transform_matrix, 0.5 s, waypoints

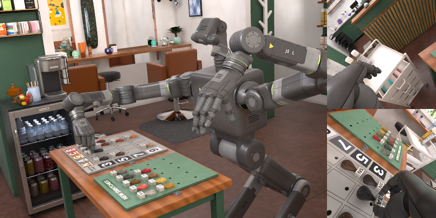R 547 -270 899, 0 0 -100, 1 100 0, 9, tips 15 30 124, 15 63 125, 7 45 63, -10 42 56, -22 41 51. L 441 433 1148, 0 0 -100, -100 0 0, 96, tips 15 12 123, 21 -106 124, 4 -106 125, -13 -107 122, -28 -104 102. Base. Camera 1007 1127 1430, -50 -83 -26, -84 53 -8
right matrix: -1.000 0.007 -0.003 0.547 0.007 1.000 0.001 -0.270 0.003 0.001 -1.000 0.899; gripper: 0.009; thumb: 0.015 0.030 0.124; index: 0.015 0.063 0.125; middle: 0.007 0.045 0.063; ring: -0.010 0.042 0.056; little: -0.022 0.041 0.051
left matrix: 0.001 -1.000 -0.001 0.441 -1.000 -0.001 -0.002 0.433 0.002 0.001 -1.000 1.148; gripper: 0.096; thumb: 0.015 0.012 0.123; index: 0.021 -0.106 0.124; middle: 0.004 -0.106 0.125; ring: -0.013 -0.107 0.122; little: -0.028 -0.104 0.102
base: 0.000 0.000 0.000

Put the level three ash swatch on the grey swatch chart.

right matrix: -1.000 0.011 0.001 0.546 0.011 1.000 0.004 -0.271 -0.001 0.004 -1.000 0.882; gripper: 0.000; thumb: 0.017 0.046 0.119; index: 0.018 0.047 0.120; middle: 0.007 0.044 0.063; ring: -0.010 0.043 0.056; little: -0.021 0.041 0.051
base: 0.001 0.000 0.000
